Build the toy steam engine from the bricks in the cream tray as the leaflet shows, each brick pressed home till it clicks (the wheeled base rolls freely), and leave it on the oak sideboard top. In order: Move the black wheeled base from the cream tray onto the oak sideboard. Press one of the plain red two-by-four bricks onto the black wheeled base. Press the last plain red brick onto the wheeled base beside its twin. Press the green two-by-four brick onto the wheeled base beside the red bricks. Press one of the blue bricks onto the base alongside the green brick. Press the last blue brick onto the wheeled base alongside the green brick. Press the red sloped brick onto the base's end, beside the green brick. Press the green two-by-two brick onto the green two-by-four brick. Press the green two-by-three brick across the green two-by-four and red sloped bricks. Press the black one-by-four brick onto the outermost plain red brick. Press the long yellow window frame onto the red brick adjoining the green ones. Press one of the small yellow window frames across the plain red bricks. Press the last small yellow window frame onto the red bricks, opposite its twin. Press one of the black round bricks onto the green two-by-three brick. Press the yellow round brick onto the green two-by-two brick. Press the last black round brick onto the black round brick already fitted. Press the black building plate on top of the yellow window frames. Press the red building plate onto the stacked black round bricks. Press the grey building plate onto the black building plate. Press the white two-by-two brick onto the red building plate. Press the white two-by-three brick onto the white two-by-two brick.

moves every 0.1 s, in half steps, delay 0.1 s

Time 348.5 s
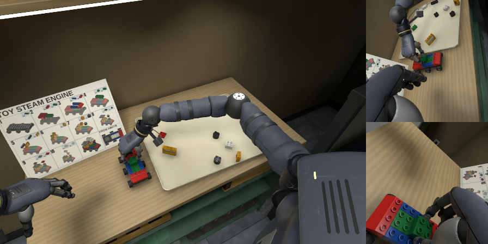C545 R452685384497600503411499455016t516525625i517567625m507545563r489543556l478542551e552629404 L419639311500600500447500415096t515512623i521394624m504394625r487393622l472396602e446625237

R500498500t500497500i500503500
R500494502500502500500t501496500i501503500
R503472508500506500500t500489500i500511500m500499505r500499502l500500502
R512452519500514500500i499510500m500499506r500498506l500499504
R530454543498534500500m500500506r500499504l501497504
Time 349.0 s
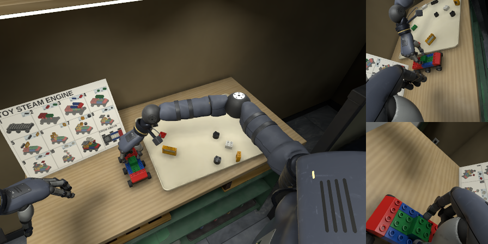C545 R452681385499600503409500458029t516517625i517576626m507545566r490542557l478542552e554627405 L419639311500600500447500415096t515512623i521394624m504394625r487393622l472396602e446625237

R547472567498552500500t500498500m500500506r500500503l501498505e565472520
R556484580500560500500m500499505r501498503l500500503
R556488580500562500500r501498504l500501503
R554494580498562498500r500499503l501500502
R554494580500562500500r500501503
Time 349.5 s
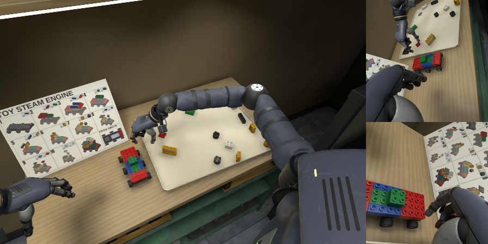C545 R466674404500600502400500508034t515513625i516580626m507543573r490539564l478540558e571622409 L419639311500600500447500415096t515512623i521394624m504394625r487393622l472396602e446624237

R554498580500562500500m499500501r500501501
R554498578500562500500r500501501
R554500580500562500500e532494500
R554502580500562500500e528496501
R554502580500562500500e522500499
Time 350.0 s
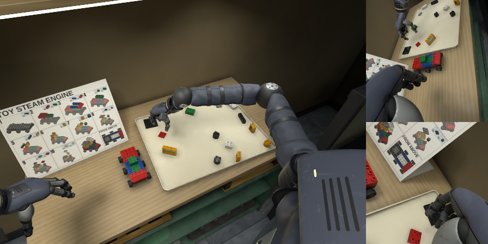C545 R481674426500600501421499562034t515513625i516580626m506543574r490540566l479539559e582621409 L419639311500600500447500415096t515512623i521394624m504394625r487393622l472396602e446625237

R556504578500562500500e514500500
R556506580500562500500e508500499
R554508580500562500500
R554510580500562500500
R554512578500562500500
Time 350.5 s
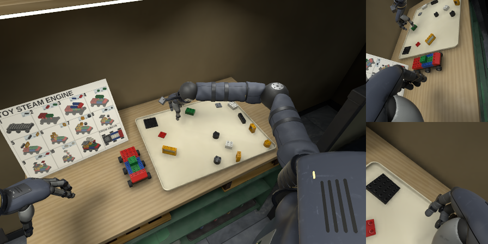C545 R496675448500600500469500595034t515513625i516580626m506543574r490540566l479539559e584622409 L419639311500600500447500415096t515512623i521394624m504394625r487393622l472396602e446625237

R554516578500562500500
R552520576500560500500
R549526570500554500500e468504500
R542530559500546500500e468504500
R527530541502532500500
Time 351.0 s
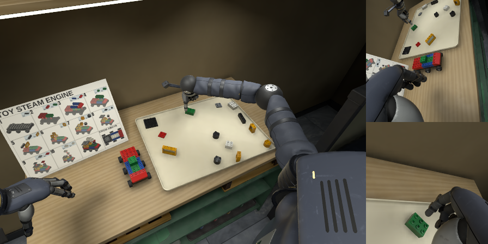C545 R511681468499600500524501597034t515513625i516580626m506543574r490540566l479539559e578623409 L419639311500600500447500415096t515512623i521394624m504394625r487393622l472396602e446625237

R515528520502518498500
R505516507
hold
hold
hold
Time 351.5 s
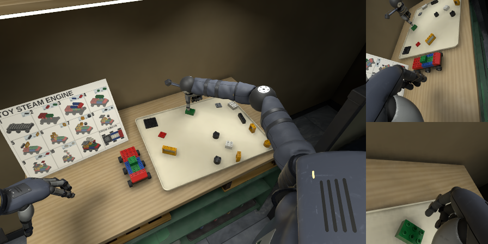C545 R514686472500600500535500594034t515513625i516580626m506543574r490540566l479539559e575625409 L419639311500600500447500415096t515512623i521394624m504394625r487393622l472396602e446625237

R500510500t500505500i500495500
R500520500
R500524500500498502500t499505500i499495500
R500524500t499504500i499495500
R500526500t500504500i500495500
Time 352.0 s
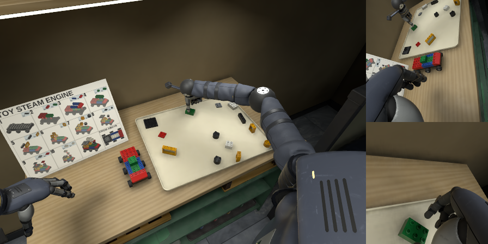C545 R514691472500600500534500594026t515519625i515574626m506543574r490540566l479539559e575627409 L419639311500600500447500415096t515512623i521394624m504394625r487393622l472396602e446625237

R498526500t500504500i500494500
R500522500t500505500i500494500
R500516500t500505500i500494500
Rt500505500i500494500
R500502498t500502499i500497499
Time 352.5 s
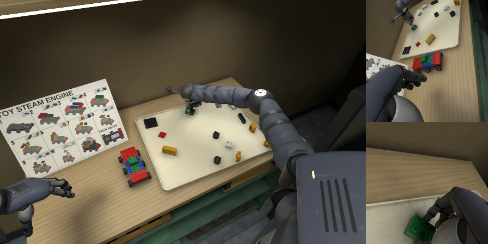C545 R514696473499600500534500594017t515524625i515568626m506543574r490540566l479539559e574629409 L419639311500600500447500415096t515512623i521394624m504394625r487393622l472396602e446625237

Rt501512497i502487496m500500498r500500499l500500499
Rt502523493i503477492m501500497r500500497l500500497
Rt503531489i505471488
Rm500500497r500500497l501500497
R498496496500498500500m500500497r500500497
R487484477500484500500m500500497l501501498
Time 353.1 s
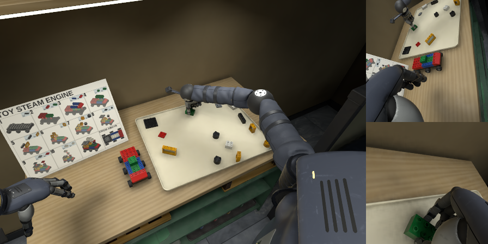C545 R513696472499600500534500594014t515526624i515566625m506544570r490540562l479539556e574629409 L419639311500600500447500415096t515512623i521394624m504394625r487393622l472396602e446625237

R474472457500468500500m500500497r500500497l500500498
R463466432500452500500e539482503
R453466415500442500500m500500497r500500497l500500498e540482501
R448470408500436500500e531486502
R448476408500434500500m500500497r499501498l500501498
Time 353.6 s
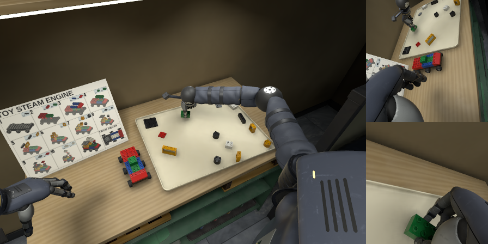C545 R504688456500600501495499600014t515526624i515566625m507544566r491540558l479540553e583625409 L419639311500600500447500415096t515512623i521394624m504394625r487393622l472396602e446625237

R448478408498434500500
R446478408498434500500
R448478408500434500500i505471488m500501499r500501499l500501499
R446480406500434500500e496492499
R446482406498434500500e486488500 Le500500498
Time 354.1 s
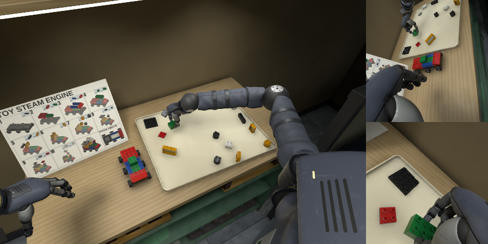C545 R489682431500600501437499578014t515526624i518566626m507544563r490541556l478541551e585623409 L419639311500600500447500415096t515512623i521394624m504394625r487393622l472396602e446625237

R446482408498434500500r500502499
R448484408498434500500
R446484406498434500500t508528490
R446486406500434500500
R446488408500434500500e447494497 Le500500498
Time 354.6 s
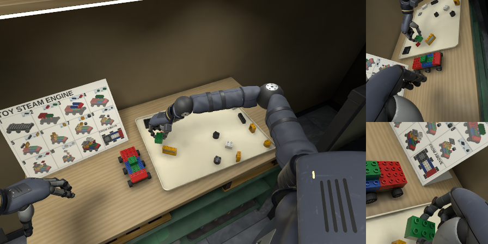C545 R475678405500600501403500526014t512527624i521566626m507545563r490543556l478542550e576622409 L419639311500600500447500415096t515512623i521394624m504394625r487393622l472396602e446625237

R448490408498434500500t508528490i499470487e441492493
R448492410498436500500
R451494415500440500500t509529490
R456500425500446500500
R469506445500460500500i502471488
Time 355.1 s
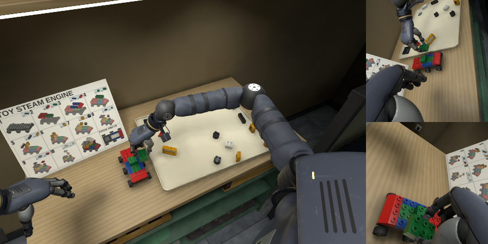C545 R460676381500600500406500467015t518526624i518566626m507545563r490543556l478542550e558623406 L419639311500600500447500415096t515512623i521394624m504394625r487393622l472396602e446625237

R482510468500476502500
R494508487498490502500t501529489
hold
R500500500500500500500t498529490i505472489
R500500500
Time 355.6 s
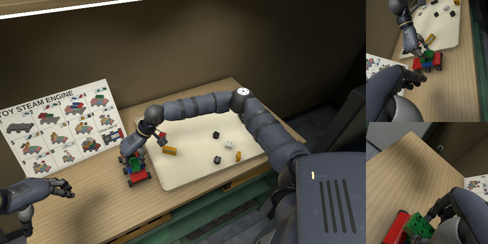C545 R457677375500600500412500453014t522526624i515566625m507545563r490543556l478542550e554624405 L419639311500600500447500415096t515512623i521394624m504394625r487393622l472396602e446625237

R500500500500498500500
R500500500502490500500
R498498502504480501500i502470488
R498498502504474501500
R498500500502474502500
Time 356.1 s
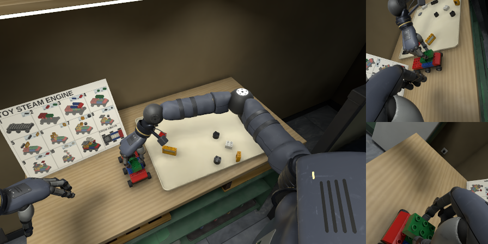C545 R457677375499600502417500444015t518526624i518566626m507545563r490543556l478542550e553626405 L419639311500600500447500415096t515512623i521394624m504394625r487393622l472396602e446625237

R498500498502484502500
hold
hold
hold
R500500500498510500500e508490503
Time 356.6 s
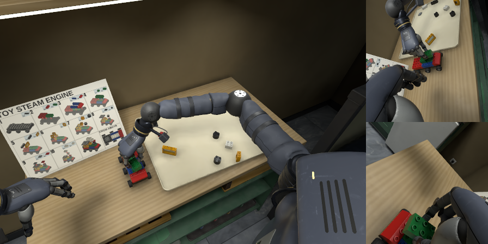C545 R456677375498600503423501436015t518526624i518566626m507545563r490543556l478542550e552626404 L419639311500600500447500415096t515512623i521394624m504394625r487393622l472396602e446625237

R502500502498520502500
R502500502498524502500
R502500500498524502500
hold
R500500500500504500500
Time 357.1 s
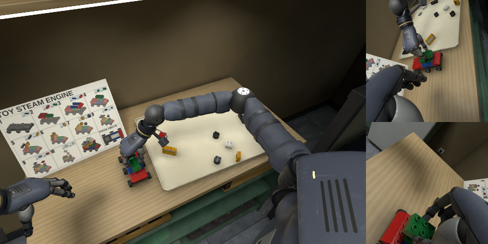C545 R457677375497600502413498451015t518526624i518566626m507545563r490543556l478542550e555624405 L419639311500600500447500415096t515512623i521394624m504394625r487393622l472396602e446625237

hold
hold
R502502500
R500506500
R500514500
R500520500
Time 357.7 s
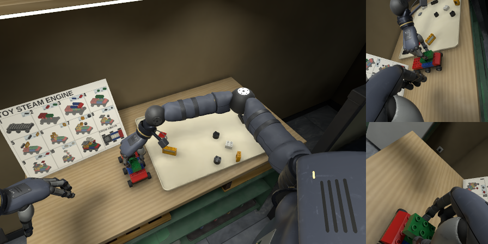C545 R456679375497600502413499451015t518526624i518566626m507545563r490543556l478542550e555625405 L419639311500600500447500415096t515512623i521394624m504394625r487393622l472396602e446625237

R500522502
R498520502
R500514502
R500508502
R500504500
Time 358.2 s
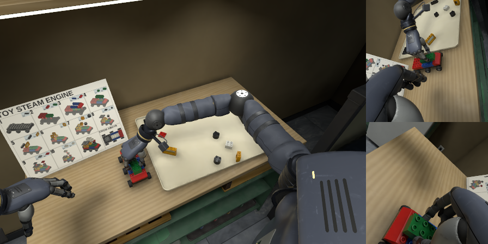C545 R456683376497600502413499451015t518526624i518566626m507545563r490543556l478542550e555627405 L419639311500600500447500415096t515512623i521394624m504394625r487393622l472396602e446625237

hold
R500504500
R500508502
R502520502
R504532501
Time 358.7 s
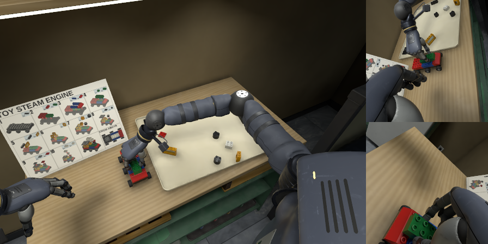C545 R456684376496600502413498451015t517526624i517566626m507545563r490543556l478542550e555627405 L419639311500600500447500415096t515512623i521394624m504394625r487393622l472396602e446625237

R504532501
R502526504500500496500
Rt501529490
hold
hold
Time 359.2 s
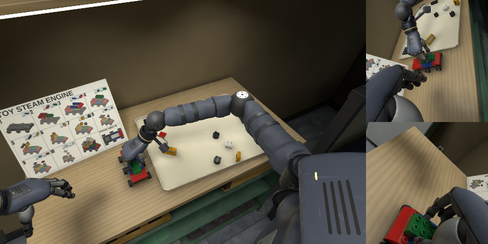C545 R456685376496600502413498451014t517526624i517566626m507545563r490543556l478542550e555628405 L419639311500600500447500415096t515512623i521394624m504394625r487393622l472396602e446625237

hold
R502512500500500498500t501516496i501483495
R500500500t500502500i500498500
R498498502t500499500i500501500
Rt500498500i501502500
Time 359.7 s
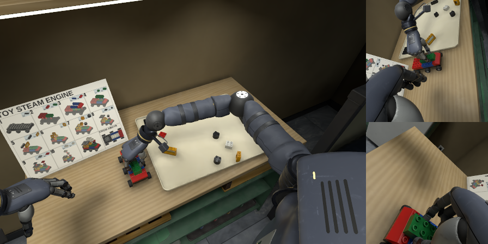C545 R456684376497600502413498451017t517524625i517568626m507545563r490543556l478542550e555628405 L419639311500600500447500415096t515512623i521394624m504394625r487393622l472396602e446625237

R500498500t500497500i501503500
R502492500t500494500i500507500m500499502r500499502l500499501
R507472505t499495500i499506500m500499506r500498504l500499503e506480503
R520452516i498504500m500498507r500497505l501498506
R555458537500504500500t499499500m500500506r500499506
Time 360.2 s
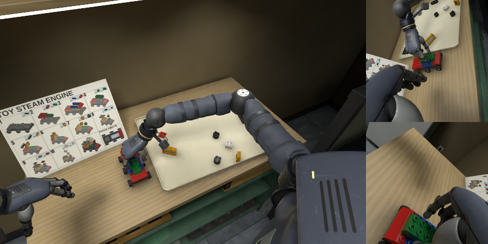C545 R458679377497600502413498451026t516518625i516575626m507543568r490541559l478540554e557625406 L419639311500600500447500415096t515512623i521394624m504394625r487393622l472396602e446624237

R586476558500506498500t499500500i499500499m500500505l500500502
R601490568498506498500r500501503l500500502
R601494570498506498500m500500503r500500502l500499502
R601498570500506498500r500500502l501499503
R599498570500506498500
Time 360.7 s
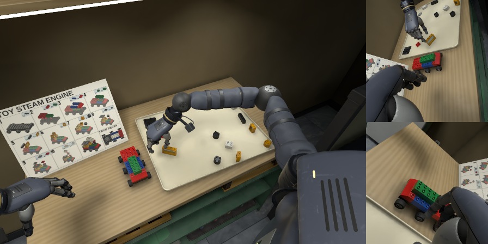C545 R484675395498600502410499457026t515518625i516575625m507543574r490541565l479539558e585625409 L419639311500600500447500415096t515512623i521394624m504394625r487393622l472396602e446625237

R601502570500506498500r500499501
R601502570500506498500
R601502570500506498500
R599504570500506498500
R599504570500506498500
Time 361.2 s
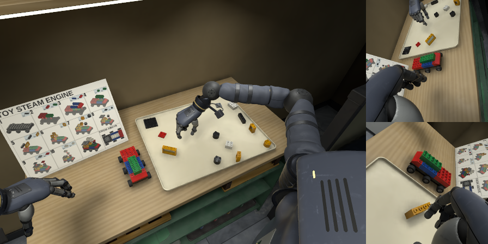C545 R512676414499600502408499462026t515518625i516575625m507543574r490540566l479539559e610624404 L419639311500600500447500415096t515512623i521394624m504394625r487393622l472396602e446625237

R601506570498506498500
R601506570498506500500
R599506570500506500500
R599508570500506498500
R601508570500506498500
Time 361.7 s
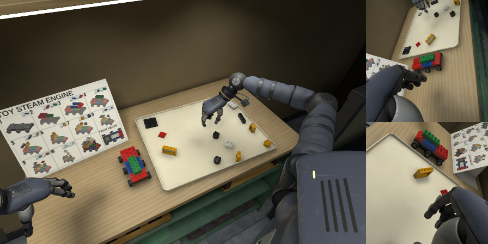C545 R540677433499600501405499467026t515518625i516575625m507543574r490540566l479539559e625623397 L419639311500600500447500415096t515512623i521394624m504394625r487393622l472396602e446625237

R601510570500508498500
R599512568500508498500
R599514568500506498500
R597516568500506498500
R591518563500506498500
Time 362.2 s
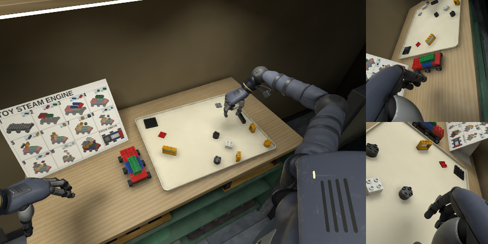C545 R568681452499600500403499474026t515518625i516575625m507543574r490540566l479539559e628622394 L419639311500600500447500415096t515512623i521394624m504394625r487393622l472396602e446625237

R579520555500504498500
R555522537
R531520522502502498500
R513510508
R504502501
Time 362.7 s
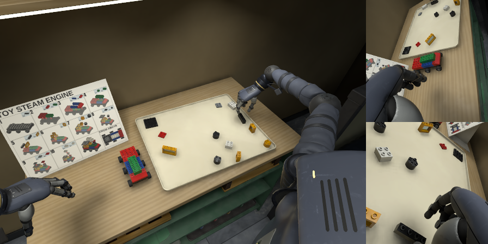C545 R581686461500600500403500476026t515518625i516575625m507543574r490540566l479539559e625623397 L419639311500600500447500415096t515512623i521394624m504394625r487393622l472396602e446625237

R500500500500500500500
R500500500
hold
R500500500t500505500i500497500
R500506500i500496500
R500514500t500505500
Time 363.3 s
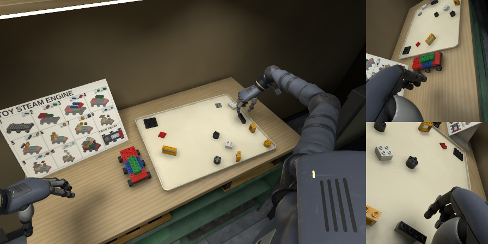C545 R581686461500600500403500476023t515521625i516573625m507543574r490540566l479539559e624623397 L419639311500600500447500415096t515512623i521394624m504394625r487393622l472396602e446625237

R500516500t500505500i500496500
R498516498t500504500
R498516498t500505500i500496500
R500518500t500505500i500496500
R500522500t499505500
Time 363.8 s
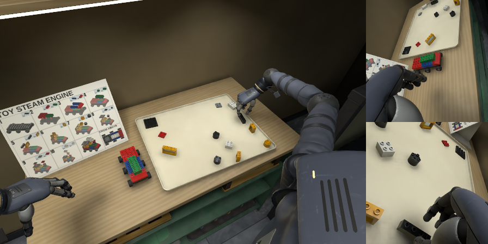C545 R581690461500600500403500476013t515528625i516568625m507543574r490540566l479539559e623623398 L419639311500600500447500415096t515512623i521394624m504394625r487393622l472396602e446625237

R500526500t500504500i500496500
R500522500t500505500i500496500
R500516500t500505500i500496500
Rt500505500i500496500
Rt500501499i500499500
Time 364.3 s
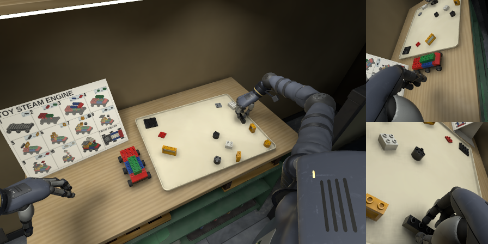C545 R581696461500600500403500476004t515534625i516563625m507543574r490540566l479539559e622624399 L419639311500600500447500415096t515512623i521394624m504394625r487393622l472396602e446625237

Rt501508497i501493498m500500499r500500499l500501499
Rt501515494i502486495m500500497r500500497l500500498
Rt502518493i503482493l501500497
Rm500500497r500500497l501500497
R496498497m500500497r500500497
